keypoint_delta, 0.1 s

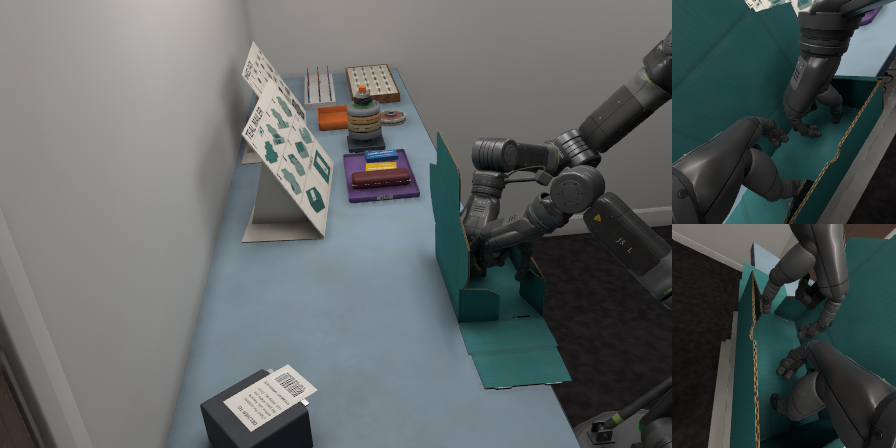R 236 700 1054, 0 100 1, -50 1 -87, 27, tips 15 25 124, 24 66 125, 6 67 125, -9 40 66, -21 39 59. L 248 652 962, -6 100 3, 92 7 -39, 58, tips 14 -12 125, 24 -84 125, 6 -85 125, -10 -40 66, -21 -39 60. Base. Camera 1617, -4 48 87, 100 8 0

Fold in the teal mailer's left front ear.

R501515502507499511499502498t500499501i502509502m500502501r500500500l500500500 L499486491498503501490498505t501500500i500500500m500500500r500500500l500500499 B500500500
